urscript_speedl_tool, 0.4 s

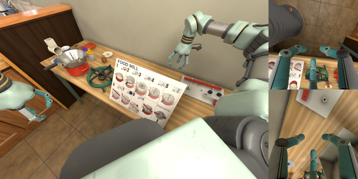R 289 404 535, 0 100 0, -53 0 -85, 56, tips 0 -36 147, 31 18 147, -31 18 147. L -375 354 167, 0 100 0, -99 -1 -13, 43, tips 0 30 146, 25 -15 146, -26 -15 147. Base. Head -24 52. Camera 604, 0 79 61, 100 0 0

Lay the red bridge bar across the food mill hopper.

speedl(in_tool([0.000, -0.001, 0.001, 0.00, 0.00, 0.00]), a=5) # right
rq_move(155) # right
set_thumb([0.000, 0.000, 0.000]) # right
set_index([0.000, 0.000, 0.000]) # right
set_middle([0.000, 0.000, 0.000]) # right
speedl(in_tool([-0.001, -0.001, 0.000, 0.00, 0.00, 0.00]), a=5) # left
rq_move(178) # left
set_thumb([0.000, 0.000, 0.000]) # left
set_index([0.000, 0.000, 0.000]) # left
set_middle([0.000, 0.000, 0.000]) # left
set_base([-0.189, -0.142, -0.002])
set_head([0.00, 0.00])
